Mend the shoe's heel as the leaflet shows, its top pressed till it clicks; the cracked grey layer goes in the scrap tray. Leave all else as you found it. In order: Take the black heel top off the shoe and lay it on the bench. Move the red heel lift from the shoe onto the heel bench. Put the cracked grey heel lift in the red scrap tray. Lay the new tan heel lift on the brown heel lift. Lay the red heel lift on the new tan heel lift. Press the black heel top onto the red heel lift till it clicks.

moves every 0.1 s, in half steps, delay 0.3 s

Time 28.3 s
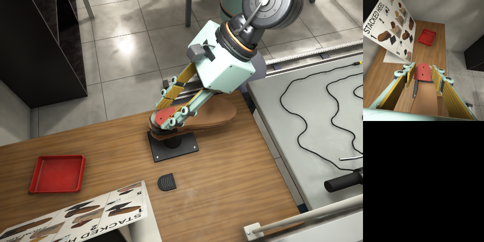C561 R491638333443581484473500596052e559482423

R533590447
R530600461
R526606473
R524610481
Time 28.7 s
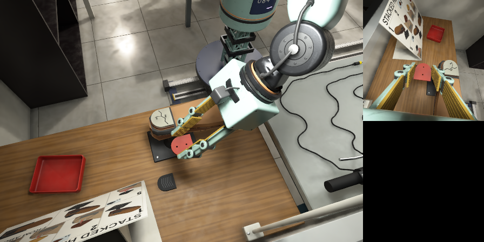C561 R501648316443581486474498597052e565496410

R520612488
R519608493
R514596496
R509580499
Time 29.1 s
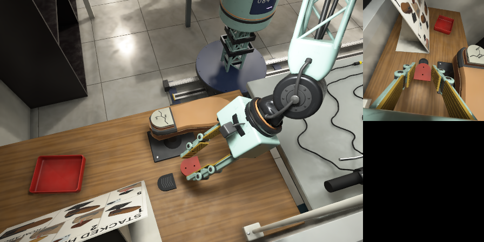C561 R507669310442580485474499597052e568512398

R503556501499498498500
R501534502
R501514502
hold
